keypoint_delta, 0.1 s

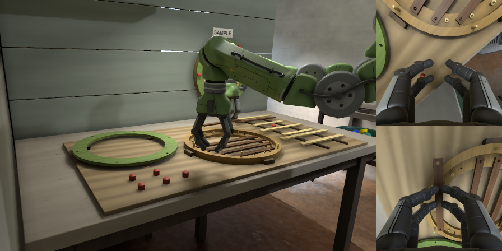R 165 267 1144, 1 100 1, 53 0 -85, 3, tips 18 -8 144, 18 11 145, -18 11 145, -18 -11 145. L 74 259 775, 0 100 0, 95 0 -32, 24, tips 18 20 147, 18 -20 146, -18 -19 146, -18 20 146. Base. Camera 350, 1 25 97, 100 -3 0

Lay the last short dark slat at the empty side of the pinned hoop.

R472503470501499496497499504t500509495i500482491m500481490r500519490 L500500500t500501500i500500500m500500500r500501500 B500500500
